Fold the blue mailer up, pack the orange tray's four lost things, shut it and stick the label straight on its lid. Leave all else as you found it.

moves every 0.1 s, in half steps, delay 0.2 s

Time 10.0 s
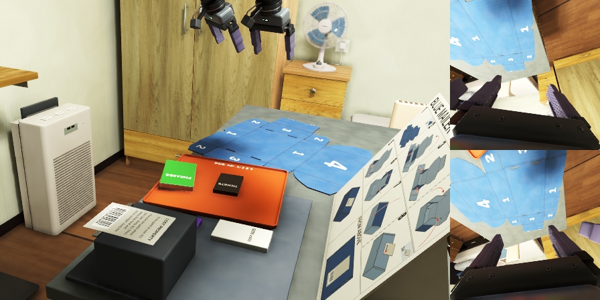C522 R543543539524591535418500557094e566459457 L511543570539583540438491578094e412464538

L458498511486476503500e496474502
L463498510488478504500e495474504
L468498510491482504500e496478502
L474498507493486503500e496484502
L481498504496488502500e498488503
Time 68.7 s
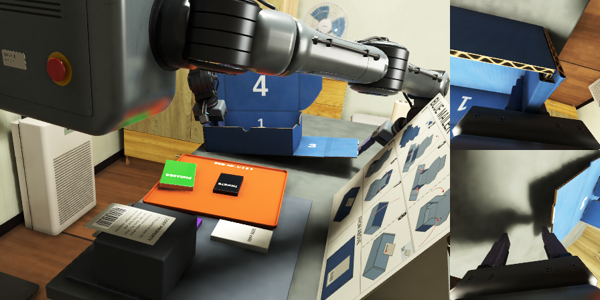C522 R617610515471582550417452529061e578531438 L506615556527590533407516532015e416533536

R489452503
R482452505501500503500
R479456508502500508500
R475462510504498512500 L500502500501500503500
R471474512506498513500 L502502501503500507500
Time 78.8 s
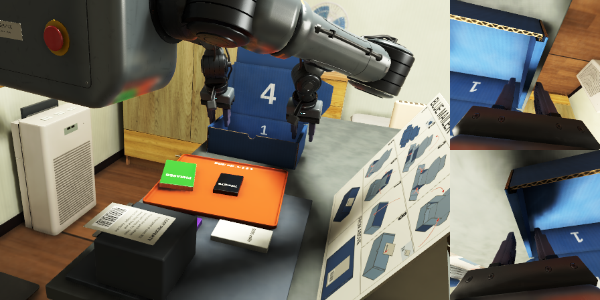C522 R571601532517591539406504533040e577530434 L508601555513591538406500533040e428520532

R500460500e500460500 L500462500e501460498
R500460500e500460500 L500460500e501460498
R500460500e500458500 L500460500e501458498
R500462500e500458500 L500462500e501458498
R500470500e497462501 L500470500e501464498
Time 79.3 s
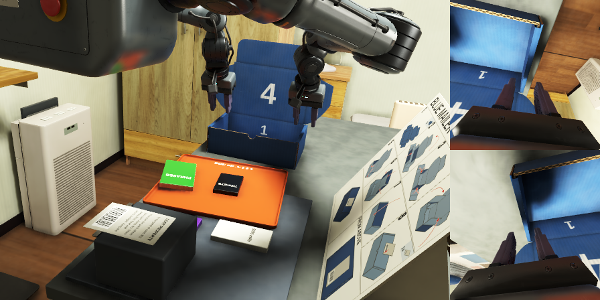C522 R571589532517591539406504533040e577519434 L508590555513592538406500533040e428509532

R500486500e499478502 L500484500e501478498
hold
hold
hold
hold
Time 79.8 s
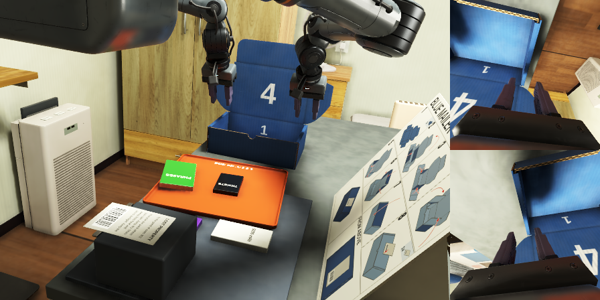C522 R571585532517591539406504533040e577511434 L508585555513592538406500533040e428501532

R500498500500500500540 L498498499500502500515
R500498500500500500540 L495492504498512499500
R497500498500500500540 L492482509499524497500
R477502488500500500540 L488470516498536496500
R453504473500498500536 L483464515494546494500
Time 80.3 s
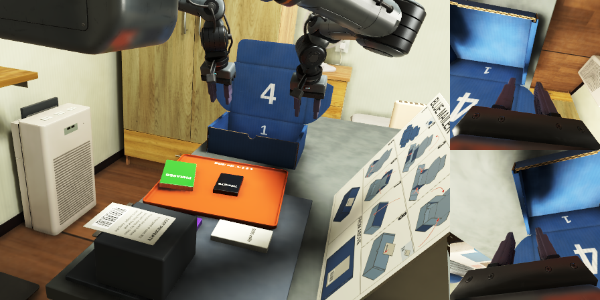C522 R571584532517591539406504533051e577511434 L507584556516592537408501539041e426501533

R427510459501494503500 L481462519495552492500
R408516447501492506500 L481460519496554491500
R401520443501490506500 L484460518496552491500e432476514
R399520443501488506500 L488458519499552490500e444470510
R399518443501488506500 L493458522500552488500
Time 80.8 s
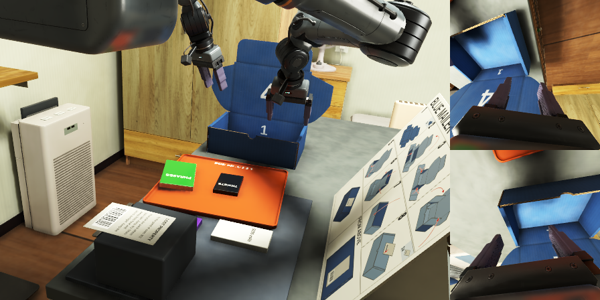C522 R553587522513591540404501529094e578514429 L503573560536591522435508575055e408495539

R398520441501488506500e496518488 L495460523502552485500
R400516442501488506500 L498460525505550484500
R399512443501488506500 L504458528506550483500
R397512442502488504500 L508458529508548479500
R397514442502488504500 L507458530509548478500
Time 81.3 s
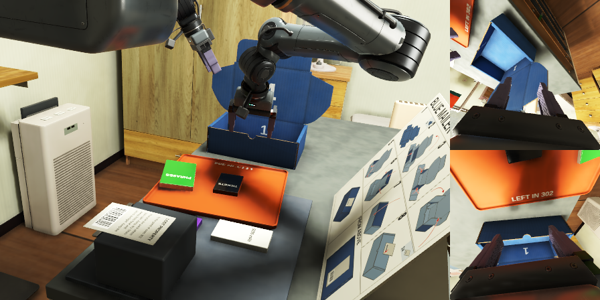C522 R525592506504590543402496518094e577520425 L501562567553585502479511597055e396489541

R400518442501488506500e478532512 L506460528507548478500
R401522443501490506500e473536514 L509460527507546478500
R401526443502490504500e468544510 L508468521506538483500
R402528446502490504500e464548508 L505478515506528487500
R422522456502492504500e469538504 L502488508
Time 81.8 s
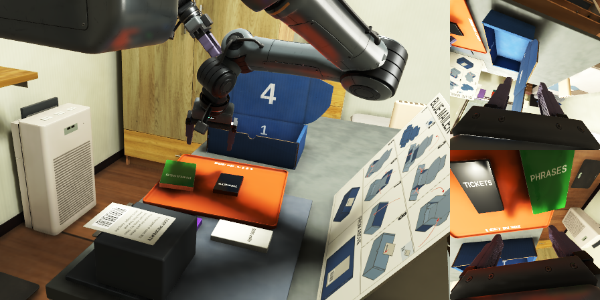C522 R498596490496589545401492507094e571529427 L503551575566573481525503597055e397486541

R446516469501494503500 L501496503501504498500
R473508483
R492502495
L500500500
hold
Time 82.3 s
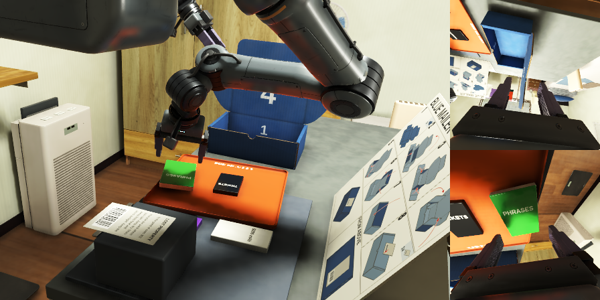C522 R482601481492589545401490502094e564538429 L504549576566571476534500594055e401485541

hold
hold
R502500501
L502500501
R502500501
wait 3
R498510499
R499520497503500499500
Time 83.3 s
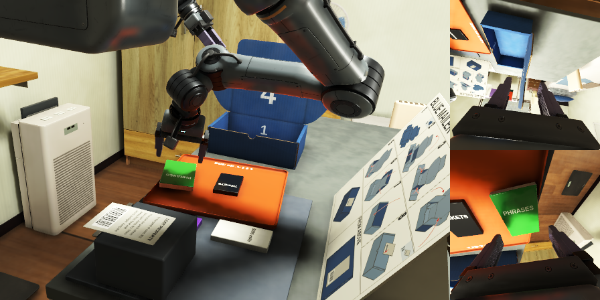C522 R482601481492589545401490502094e564538429 L504549576566571476534500594055e401485541

R499530497503498499500
R501534498503498499500
R500530500
R500526500
R502520501
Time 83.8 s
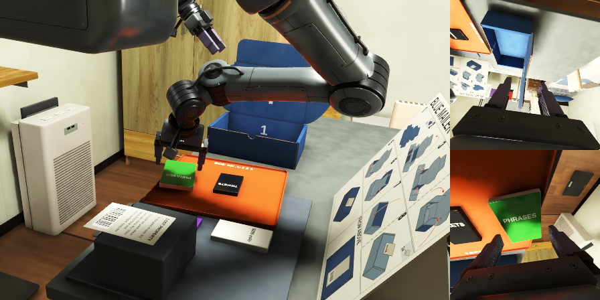C522 R482607480492588546400490501094e566536427 L504549576566571476534500594055e401485541

R502512501
R500506500
hold
hold
R500500500
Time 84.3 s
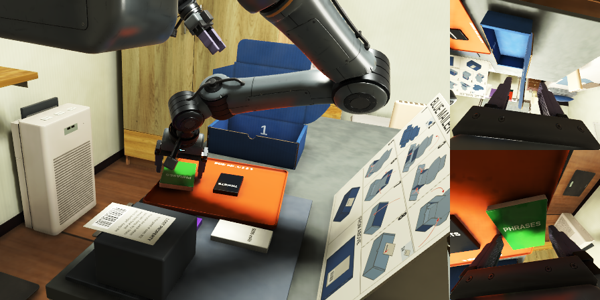C522 R482612480492588547400490500094e567535427 L504549576566571476534500594055e401485541

R500500500500500500481
hold
hold
hold
hold
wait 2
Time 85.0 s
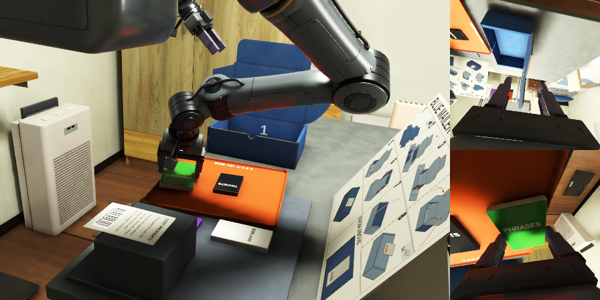C522 R482612480492588547400490501081e567535427 L504549576566571476534500594055e401485541

hold
R500476500
R505454503e498506492
R537448521498506499500e505498492
R571452542499510497500e516482493 L500500500
R590462552498512496500e524470496
R597470556498512496500e527460498
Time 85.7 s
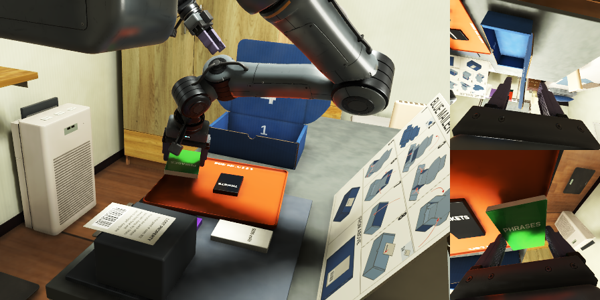C522 R487603483493588547401490503081e567535426 L504549576566571476534500594055e401485541

R596474558498512496500e528458496
R596474558499512494500e527460498
R594474557500512496500e522462499
R592476560499512497500
R584478569498512496500
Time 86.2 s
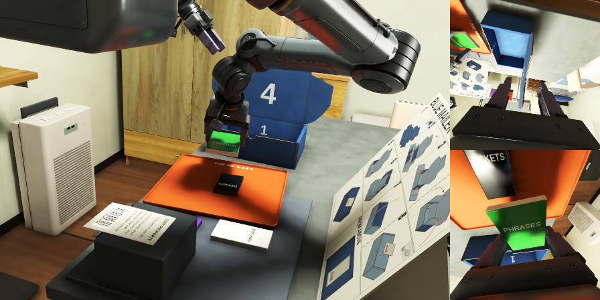C522 R513595499501589546401494514081e574525425 L504549576566571476534500594055e401485541

R571482582498512496500
R555490596500512496500
R545494601500512496500e474492564
R539496603500512496500e468490570
R539502600500512496500e466492566
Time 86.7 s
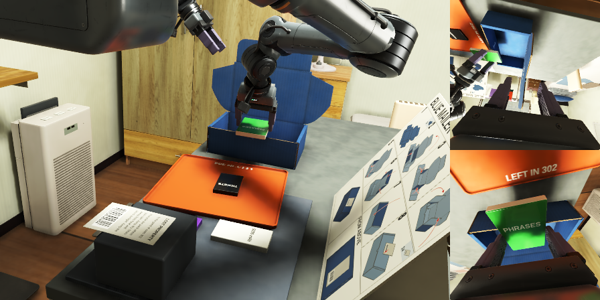C522 R533590521509589544403497525081e575520432 L504549576566571476534500594055e401485541

R530528580501510498500e466504550
R520554555501506498500e470516533
R510576525e474528515
R501584506e480532502
R498578499e482530498
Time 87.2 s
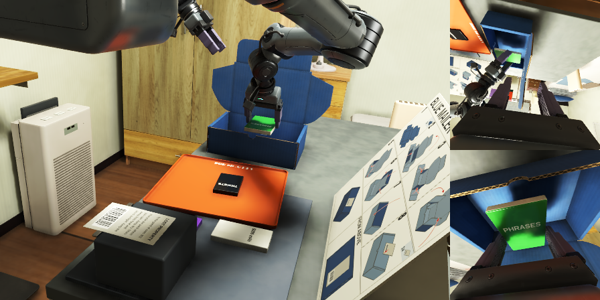C522 R541598543515589543406500534081e565520447 L504549576566571476534500594055e401485541

R497566498e484524499
R498546499
R499528497
hold
hold
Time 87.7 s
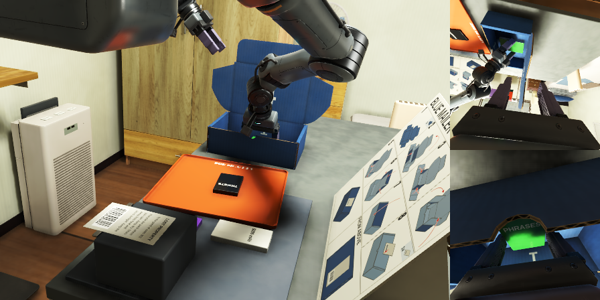C522 R541615543515589543406500534081e560526448 L504549576566571476534500594055e401484541

hold
R500502500500500500510
R500502500500500500508
hold
hold
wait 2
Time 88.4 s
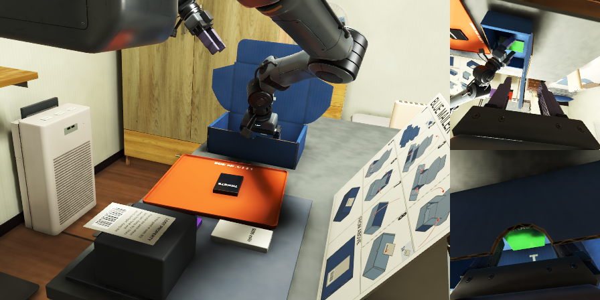C522 R541616543515589543406500533089e560527448 L504549576566571476534500594055e401485541

R500486500
R500462500
R501430498
R501402498e525464497
R498406473498496499500e533462485
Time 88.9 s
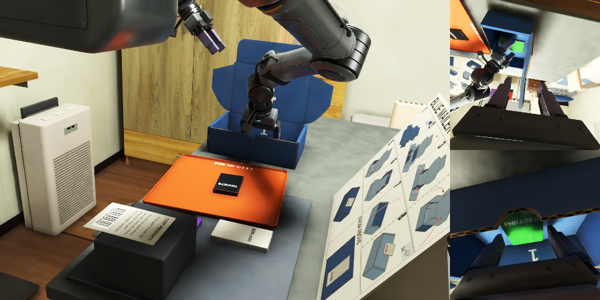C522 R541610543515589543406500533089e561526447 L504549576566571476534500594055e401485541

R492434434496492500500e543474458
R488468398494484499500e548486435
R485492384493472500500e550488420
R483502381490462501500
R482504378488454500500
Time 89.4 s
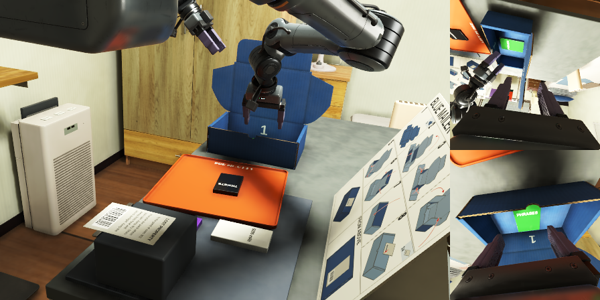C522 R539592527512590542403501524089e571519439 L504549576566571476534500594055e401485541

R482506378491448499500
R482508378493446500500
R481508377493448503500
R481508380495448504500
R481508380496446502500e513460404
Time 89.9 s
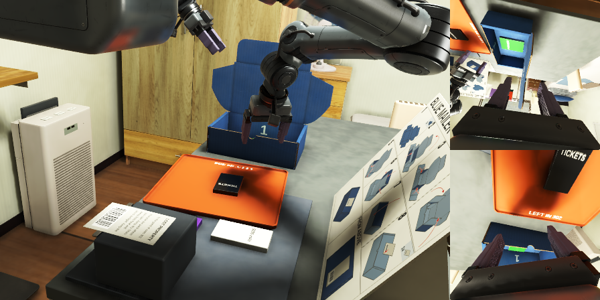C522 R535593494494593536402502479089e582514413 L504549576566571476534500594055e401485541

R481508380496448502500
R482510382500450504500
R483514381501452506500
R483516381503454507500
R483516383505454508500
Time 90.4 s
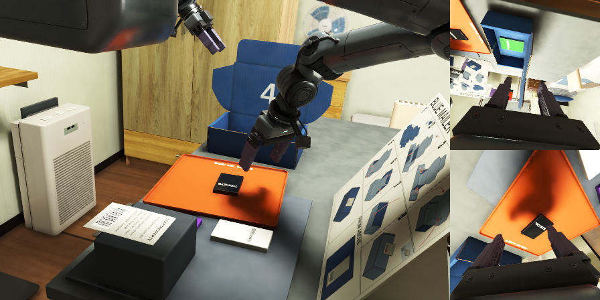C522 R530596461476593527424499435089e585504387 L504549576566571476534500594055e401485541

R483518383507456507500
R485518382507456507500
R486516394506460506500
R489512420504468505500
R493508451502480504500
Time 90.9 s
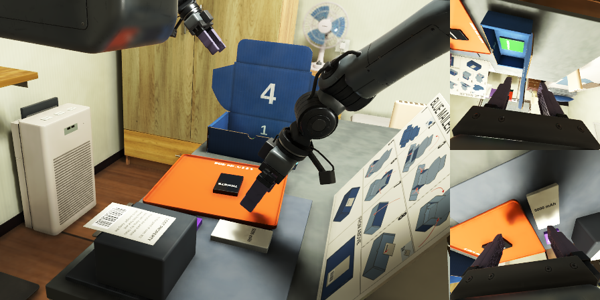C522 R526600428460590518457499410089e581491365 L504549576566571476534500594055e401485541

hold
R500500496
R500500500
hold
R497504501500500500483
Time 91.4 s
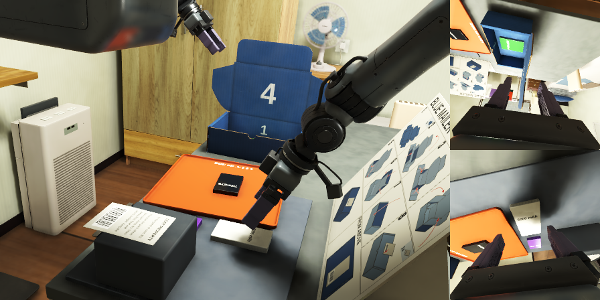C522 R524602419456589515468500405089e579487361 L504549576566571476534500594055e401485541

R493508500
R487514499500498500500
R482522498499496497500
R481526497
R485528498500498500500
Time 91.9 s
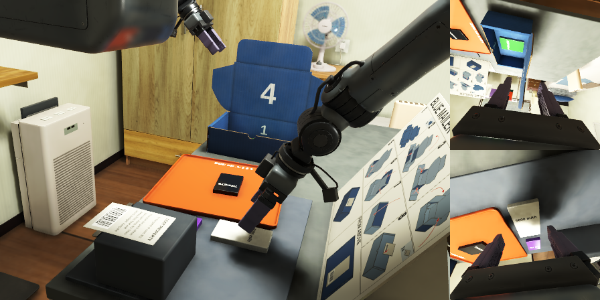C522 R522604419456589514469500405087e579489362 L504549576566571476534500594055e401485541

R492530497
R496530500
R498526499
R502520501
R502512501
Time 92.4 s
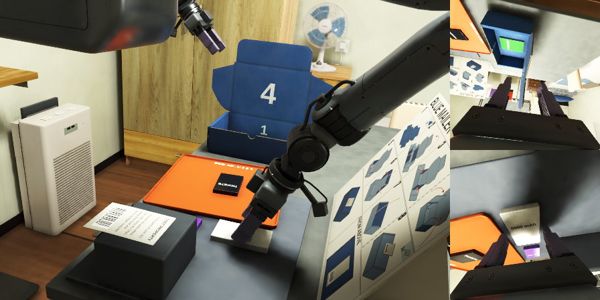C522 R519612419457589513470500404072e581496366 L504549576566571476534500594055e401485541

R500506500
hold
hold
hold
R500500500500500500486
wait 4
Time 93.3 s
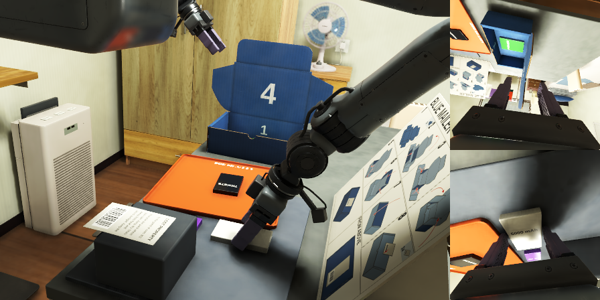C522 R520614419457589513470500404072e581498368 L504549576566571476534500594055e401485541

hold
hold
hold
R499474502
R499452509500504500500
R506450544498516499500
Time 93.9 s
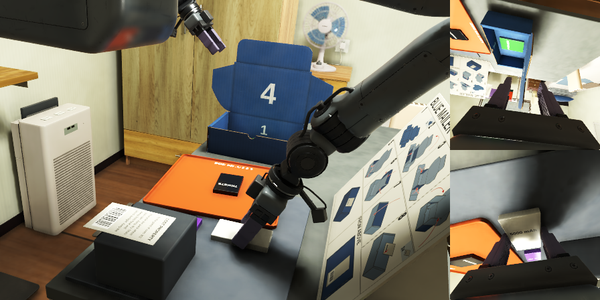C522 R520614419457589513470500404063e581498368 L504549576566571476534500594055e401485541

R508458585498530499500
R507468609498538496500
R508476616498542496500
R509480617498544496500e515540563
R509480617498544496500
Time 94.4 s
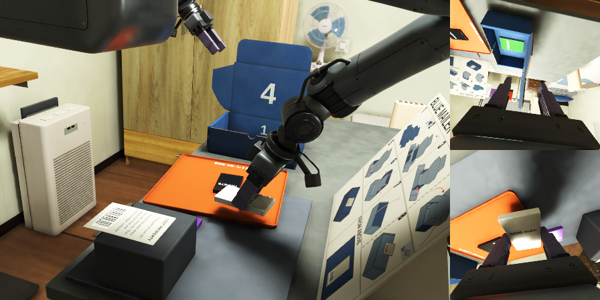C522 R521602438463590522449499414063e582497369 L504549576566571476534500594055e401485541

R510478615498542496500
R509480614498542496500
R510480615498544496500
R510480615498544496500
R511480613498544496500e490524610
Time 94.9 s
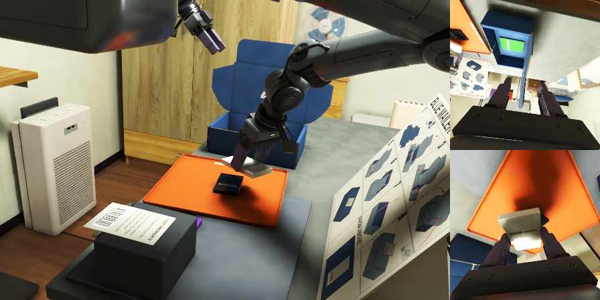C522 R523597470477592532419500442063e585508390 L504549576566571476534500594055e401485541

R511480613498544496500e483518614
R514480613499544497500e477514608
R517482612501544498500e473510599
R528488610503544499500e470506585
R535492609507542500500e470506571
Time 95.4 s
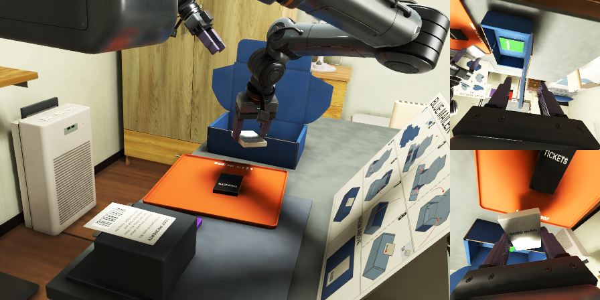C522 R526592501494593536402502480063e581515419 L504549576566571476534500594055e401485541

R540494610510542499500e470506564
R542498607511542502500e466506561
R541510601511540502500e462512557
R536526586509534501500e462516549
R522554552506522499500e470522529
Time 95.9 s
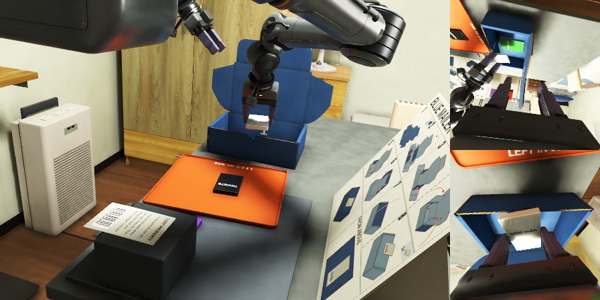C522 R536590531509591541402501520063e572517439 L504549576566571476534500594055e401485541

R510576518e479530508
R503580499503502499500e484532495
R502570497e487526494
R502548497
R501528498
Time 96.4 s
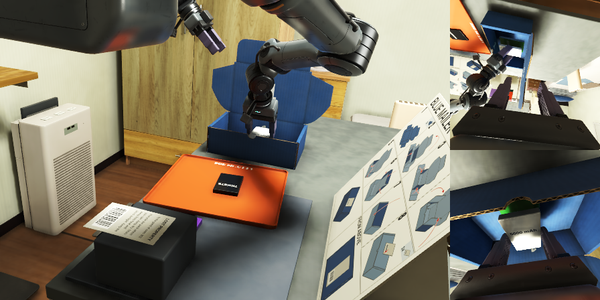C522 R540607541515589543406500534063e564523447 L504549576566571476534500594055e401485541

hold
R499504497
hold
R500500500
R500500500500500500511
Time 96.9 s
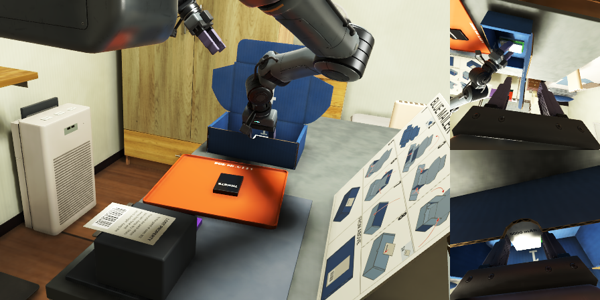C522 R540612541515589543406500534063e562526446 L504549576566571476534500594055e401485541

hold
hold
hold
hold
hold
R500496500
